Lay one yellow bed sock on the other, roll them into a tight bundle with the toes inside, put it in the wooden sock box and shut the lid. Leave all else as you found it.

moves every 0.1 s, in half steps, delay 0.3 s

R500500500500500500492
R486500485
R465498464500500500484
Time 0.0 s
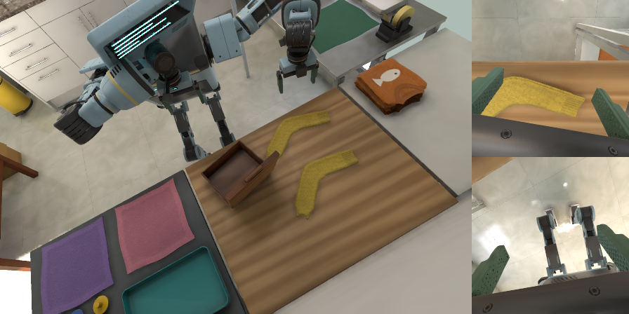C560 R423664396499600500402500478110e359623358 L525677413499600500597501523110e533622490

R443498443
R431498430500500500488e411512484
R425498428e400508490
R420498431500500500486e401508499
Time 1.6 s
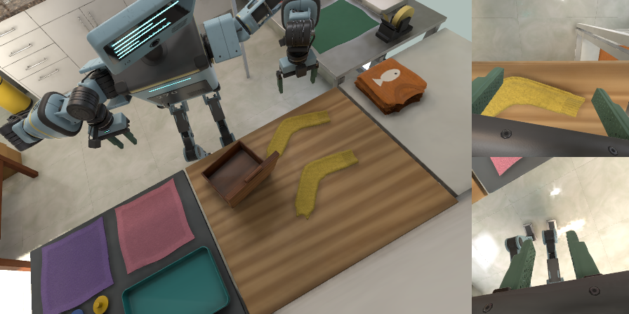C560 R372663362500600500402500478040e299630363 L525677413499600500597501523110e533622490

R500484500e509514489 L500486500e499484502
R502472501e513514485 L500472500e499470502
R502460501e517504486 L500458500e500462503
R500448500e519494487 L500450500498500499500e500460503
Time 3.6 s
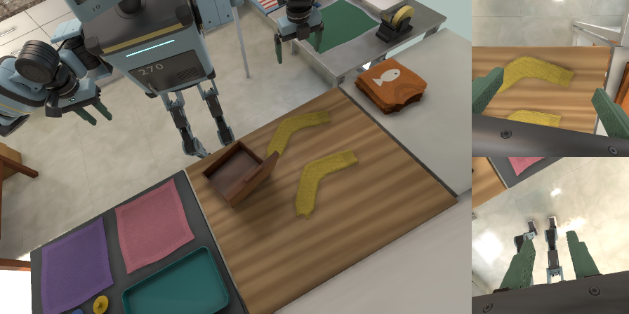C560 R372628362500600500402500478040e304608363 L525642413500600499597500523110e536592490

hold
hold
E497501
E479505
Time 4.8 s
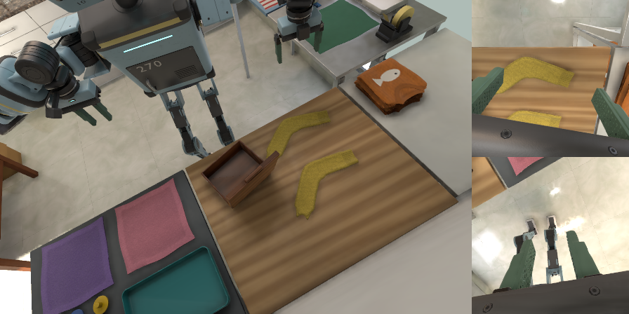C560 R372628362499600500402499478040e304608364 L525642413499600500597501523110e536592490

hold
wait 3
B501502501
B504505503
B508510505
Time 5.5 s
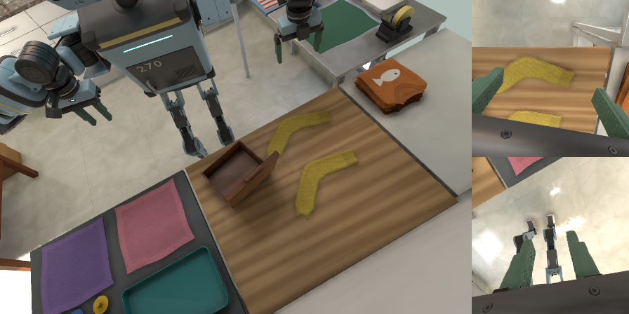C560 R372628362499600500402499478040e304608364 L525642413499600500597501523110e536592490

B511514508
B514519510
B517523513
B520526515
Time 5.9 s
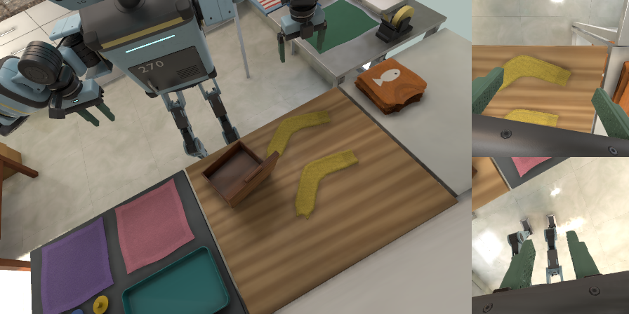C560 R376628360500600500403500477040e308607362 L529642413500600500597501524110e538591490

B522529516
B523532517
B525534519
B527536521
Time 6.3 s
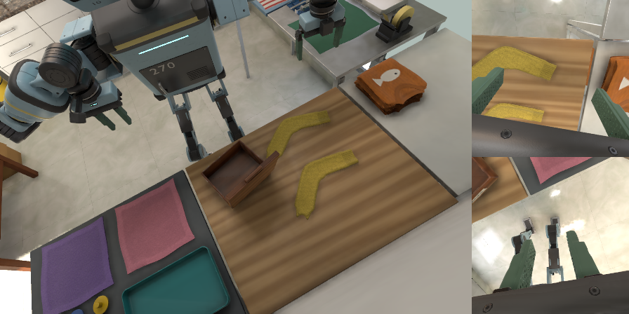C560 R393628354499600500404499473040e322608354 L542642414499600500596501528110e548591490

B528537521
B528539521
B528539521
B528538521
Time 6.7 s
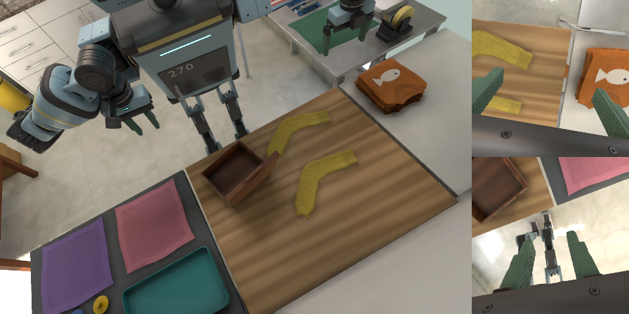C560 R416628347499600500405499468040e345607343 L563642415499600499594501534110e563591492

B528537521
B527536520
B526534519
B524532518
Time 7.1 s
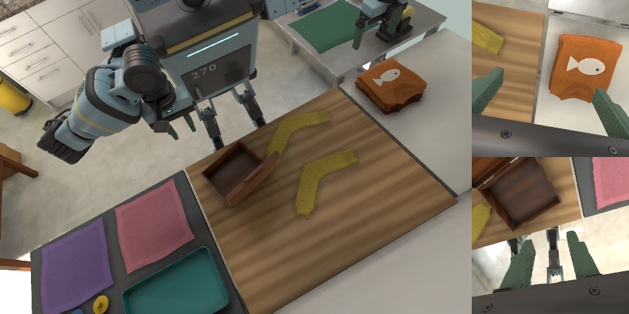C560 R443628340499600500408499462040e373607332 L585642418499600499592501540110e580591494

B522529516
B519526514
B516522512
B514519511
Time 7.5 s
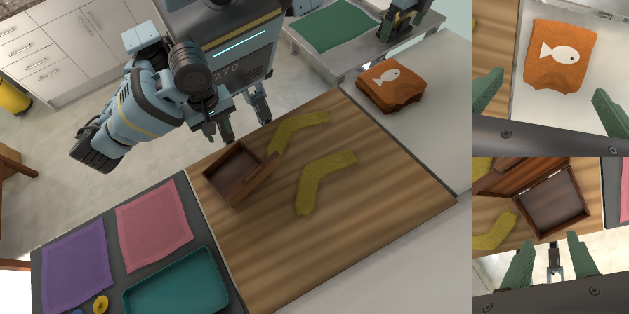C560 R470628335499600500410499456040e403607321 L606642421499600499589501545110e599591498

B511514508
B507510506
B504505503
hold
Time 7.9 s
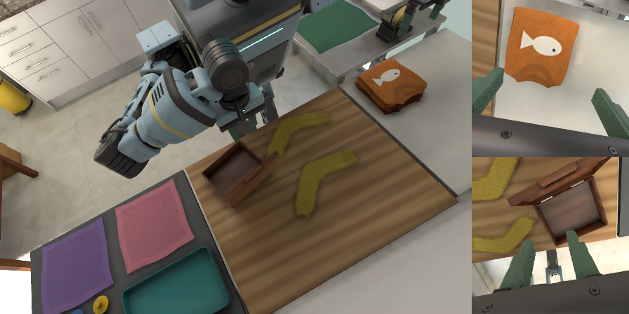C560 R482628334499600500412499453040e414607318 L616642424499600499588501548110e605592500

hold
hold
hold
hold
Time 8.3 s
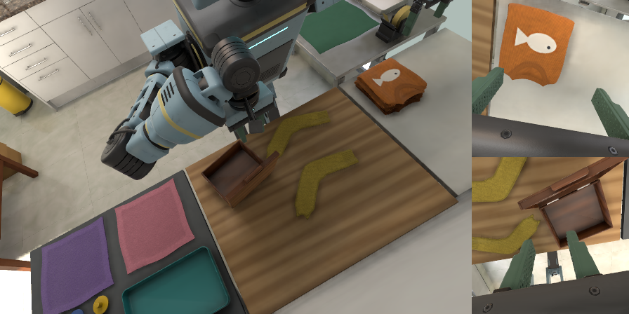C560 R485628334499600500412499453040e419607317 L618642424499600499587501549110e608592501

hold
L501502498
L503506495498502499500
L507510492496502498500
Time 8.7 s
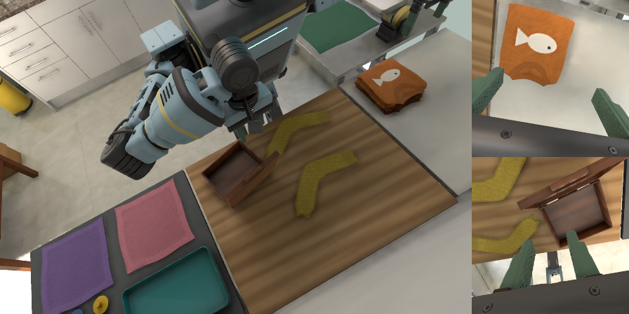C560 R485628334499600500412499453040e419607317 L618642424499600499587501549110e608591501

L508514489495504497500e507518499
L511520483493506496500e512530499
L512524477491506495500e514536499
L514528474489508494500e514536496
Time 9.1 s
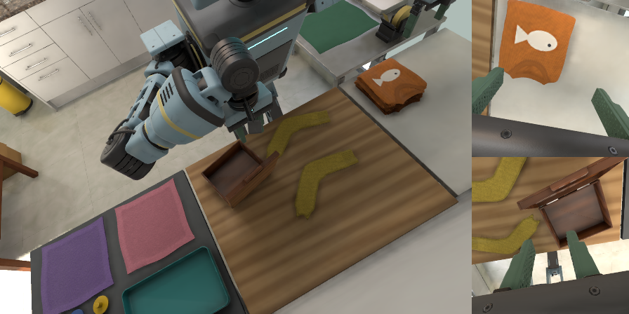C560 R485628334499600500412499453040e419607317 L619644423500600498588501548110e609592501

L515530467488510493500e515538492
L515534460486512492500e517544489
L511534454484514491500e518548484
L509538446483516489500e519554478
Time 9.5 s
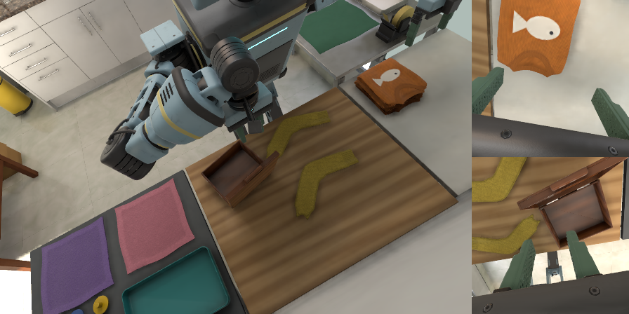C560 R485628334499600500412499453040e419607317 L622650417504599490591501541110e612602499

L507536436482518488500e520554472
L502534426480520487500
L497530414477524483500
L490526401472528480500e518558455
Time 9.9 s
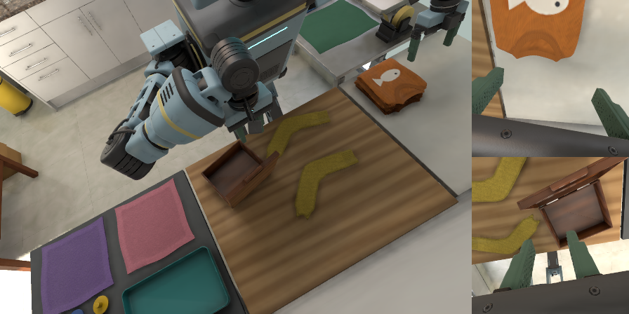C560 R485628334499600500412499453040e419607317 L624657407509597479595498532110e615610497

L482514390469532477500e516550454
L473500378465538472500e514546444
L463484371461544467500e512542440
L454466366455548462500e509534441
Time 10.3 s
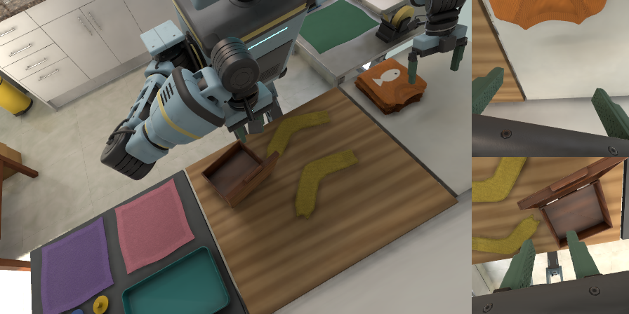C560 R485628334499600500412499453040e419608317 L623663384516588456599488512110e620626485

L443446369450552457500e507524445
L434434382448554454500e505514448
L427426399450556450500e506506455
L419422418451556448500e503500461
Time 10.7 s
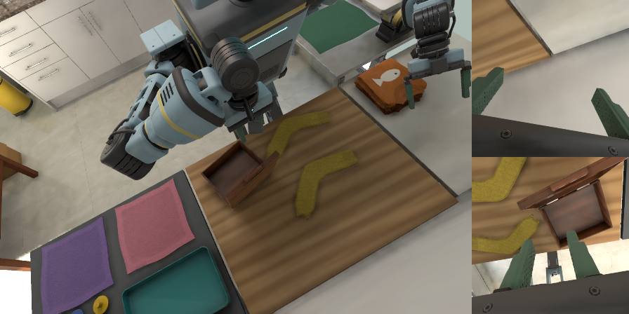C560 R485628333499600500412499453040e419607317 L613657356517565425591461486110e623633471

L410420435449554447500e503494465
L400424453450554446500e502494467
L390432468451556444500e501496464
L386438484451556444500e502488467
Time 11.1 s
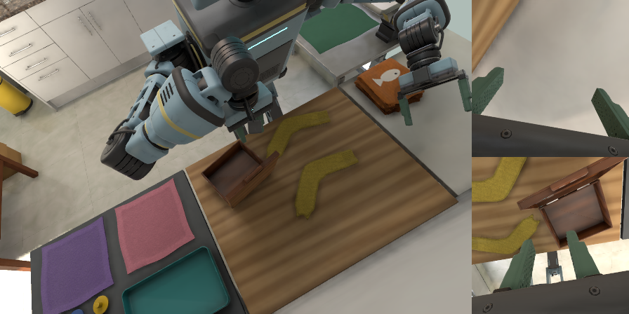C560 R485628334499600500412499453040e419607317 L596641337499529404560423476110e623634462

L379452501452556442500e502486467
L375464517452558442500e499484463
L375480530453558445500e499484463
L376498540454560446500e499482461
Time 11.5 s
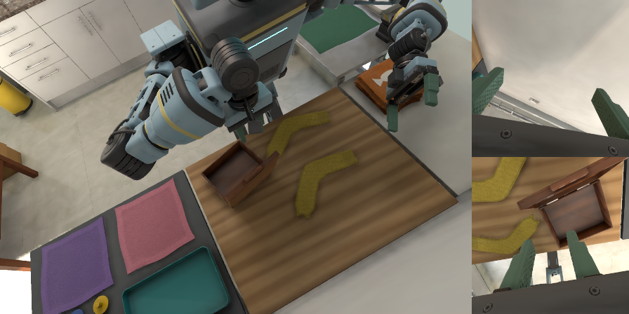C560 R485628333499600500412499453040e419608317 L574629333469504405519402490110e624633456

L385518549459560446500
L395536555463562446500
L409556555470562445500
L429570550478558447500e488474446
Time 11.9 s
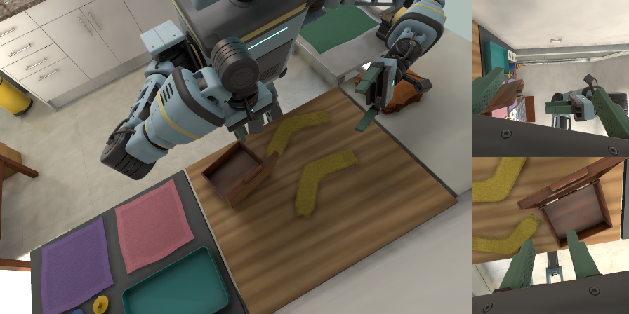C560 R485628334499600500412499453040e419607317 L544627341427497432476408530110e623628445

L451580540486552447500e487476445
L472586530493546446500e484474446
L491586520499538447500e481470447
L509582509502530446500e479468450
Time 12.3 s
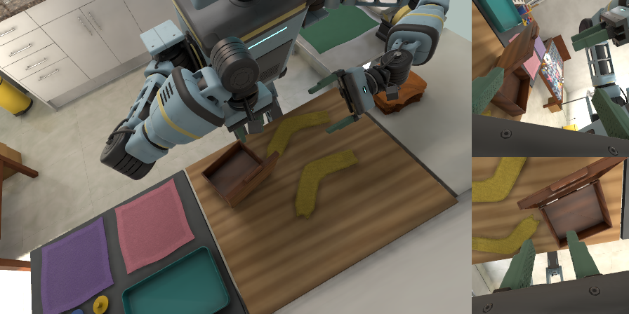C560 R485628334499600500412499453040e419607317 L529639351409517463464426556110e622623437

L520582502504526446500e477470449
L532572495504520447500e476468453
L542568489505514448500e475468457
L548556483504510450500e477472463
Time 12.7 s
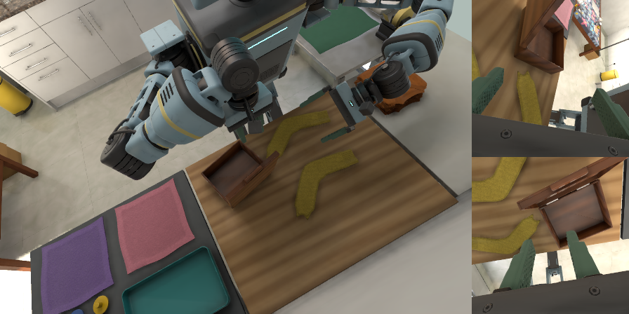C560 R485628334499600500412499453040e419607317 L528657354416553487454443568110e618618426

L552548480504508450500e476474464
L555540478502504451500e475472466
L555530478501502455500e477470472
L554524479501500460500e479478475
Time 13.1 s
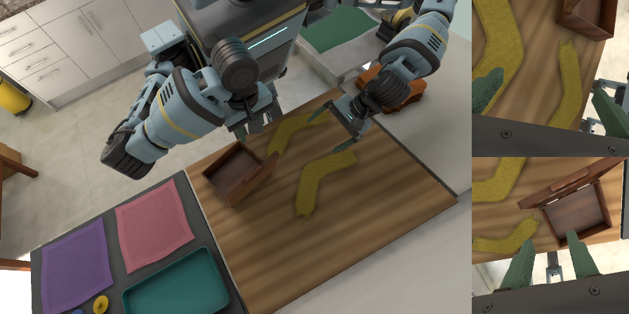C560 R485628334499600500412499453040e419607317 L539672351444583498442462572110e612610415

L554514477499500463500e480480478
L548510478498500467500e483484482
L544504481498498470500e485486485
L537502486498498474500
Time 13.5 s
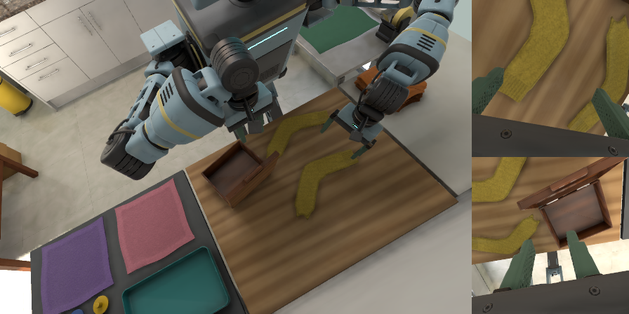C560 R485628334499600500412499453040e419608317 L549677347469595499434479572110e608606410

L531500485498498478500
L523498487500498484500
L515498492499500490500
L509500496498500495500
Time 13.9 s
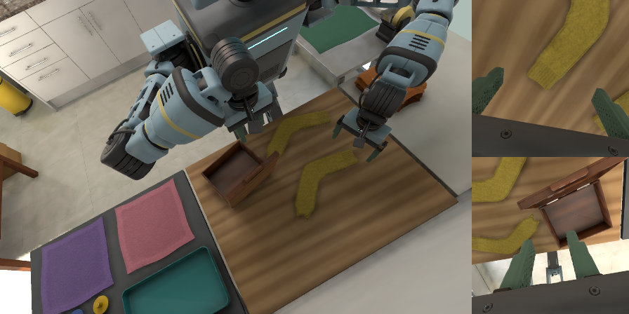C560 R485628334499600500412499453040e419607317 L559678342492600497430496572110e604602406

hold
L500500500
hold
hold
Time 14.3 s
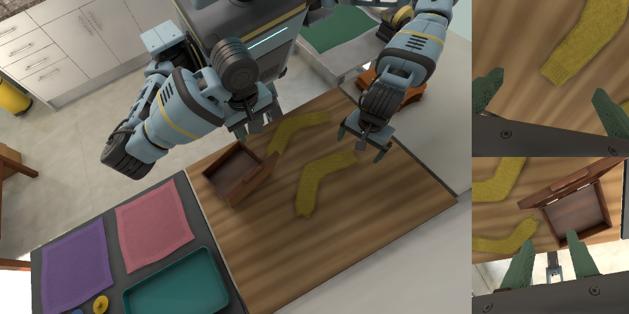C560 R485628334499600500412499453040e419607317 L561677341497600497430500571110e603601406

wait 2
R502500501
R508502502502504501500
R519506503505508503500e516490500
R527510505509512505500e518482501
R536512506509516505500e524476502
R543514505511520506500e530472503
R547518505510526507500e537470504
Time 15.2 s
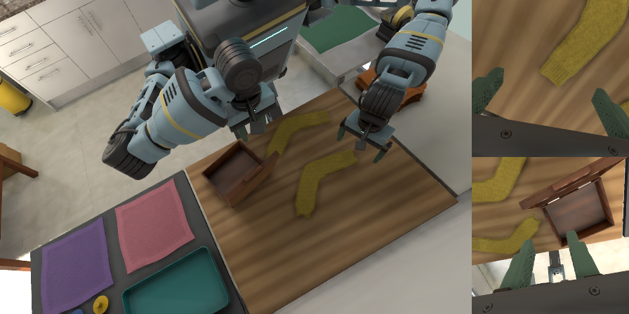C560 R487629334498600502411499455040e421607317 L561677341497600497430500571110e603601406

R551522503509530509500e538470505
R554524497506536510500e543460509
R553528490503540511500e543456512
R551526482500544509500e543458514 L500498500
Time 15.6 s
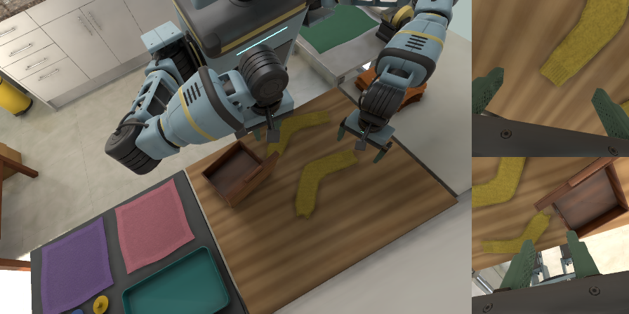C560 R496632335494599510405498469040e427601317 L561677341497600497430500571110e603601406

R549528472498548508500e542458518 Le498498499
R546524461493550508500e539450524
R542524452490550506500e541456525
R536512447485548503500e534458525
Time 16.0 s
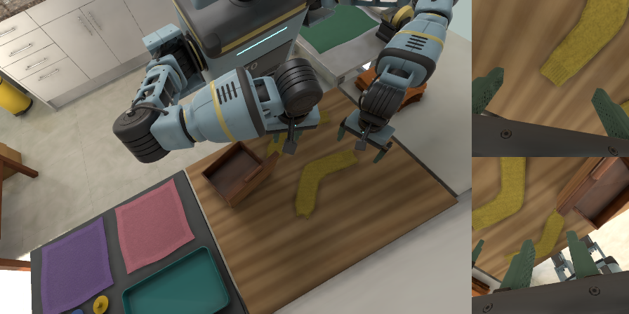C560 R507638333490598515401490498040e437592320 L561677341497600497430500571110e603601406

R528508440481548501500e530462525
R523500437480544498500e526460528
R517498439481540497500e525466525
R514490444481534497500e520472522
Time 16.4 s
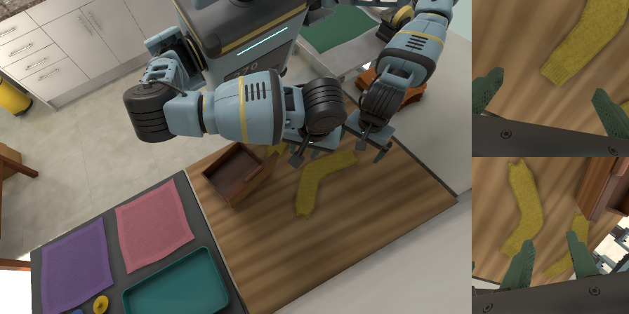C560 R516642323490599512407486535040e446583325 L561678341497600497430500571110e603601406

R510488453484526496500e515476519
R507492463488520496500e510484515
R504492472492514498500e506490510
R502494488
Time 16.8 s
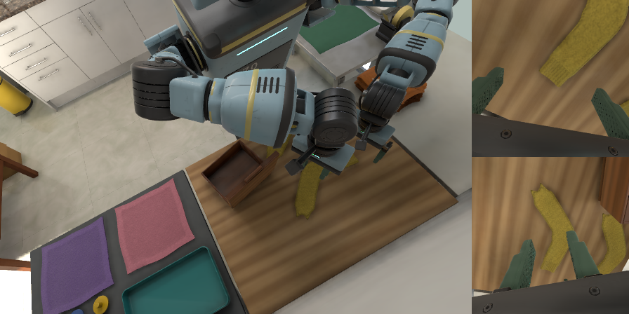C560 R521641309494600500424495565040e452575331 L561677341497600497430500571110e603601406

R502498496498502499500
R500500500498500499500
hold
hold
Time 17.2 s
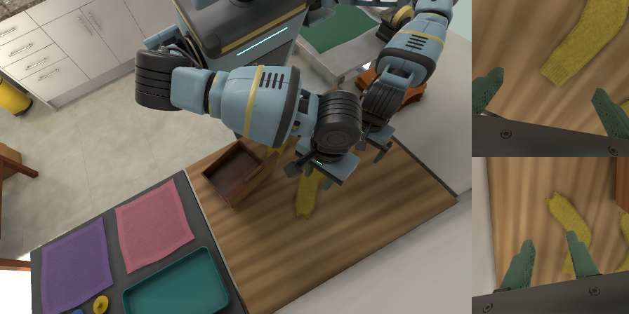C560 R522640304495600496430499571040e453573333 L561677341497600497430500571110e603601406

hold
R499532502e495522484 L500502500500500500486
R499564502e497536476 L500504500500500500467
R500588500 L500506500
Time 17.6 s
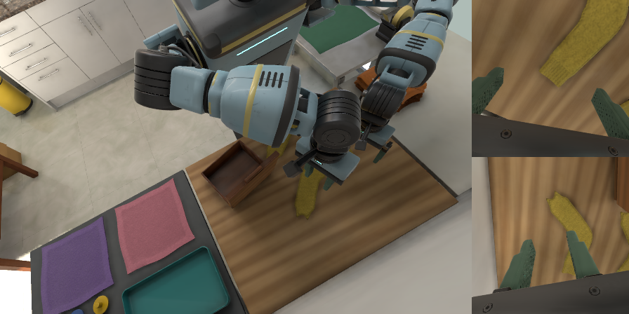C560 R522640304495600495430500571040e453573333 L561677341497600497430500571110e603601406

R500596500 L500506500501500498469
R499604502 L500510500
R500606500501498498500e507560474 L500514500500500500477
R500604500e507566474 L500522500
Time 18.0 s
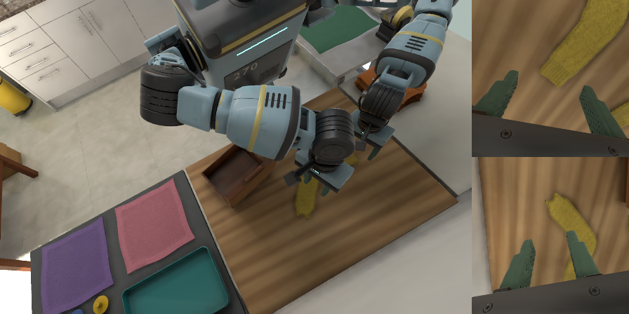C560 R522654304495600495430500571040e453579329 L561678341497600497430500571070e603601406

R499598502502500501495 L500528500500500500491
R501582503500500500500 L500536500
R502568501498500499497 L500542500500500500497
R500562500 L501550503
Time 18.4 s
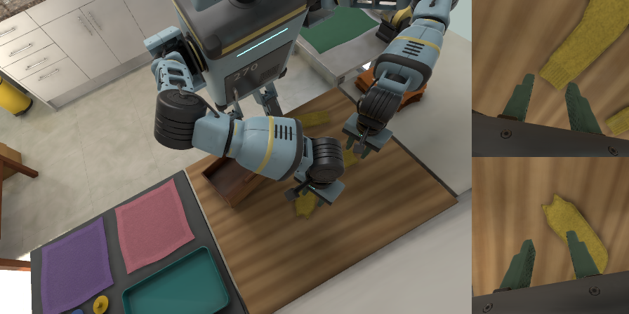C560 R521677305495600496430500571040e455591324 L561682341497600497430500571035e603603405

R500550500 L500546500
R500528500 L500528500
hold
R500500500
